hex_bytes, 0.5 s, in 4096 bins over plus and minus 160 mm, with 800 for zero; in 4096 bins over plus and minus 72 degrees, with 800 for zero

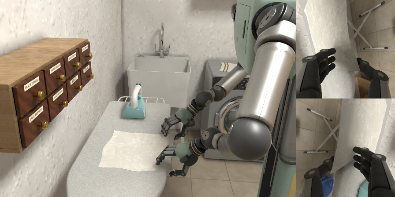R 109 660 1211, -67 72 -17, -70 -69 -19, 43, tips 0 -32 145, 23 28 147, 0 28 147, -23 28 147. L 84 664 957, -63 72 29, 64 70 -31, 52, tips 0 35 145, 23 -33 146, 0 -35 147, -23 -35 147. Camera 1546, 0 37 93, 100 -1 0

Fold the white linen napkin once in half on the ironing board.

7FA7EE7C5800800800C848008518018007A48008007AD8008007AD80080980B7B4800800800B928007B3801800856801800856801800856801
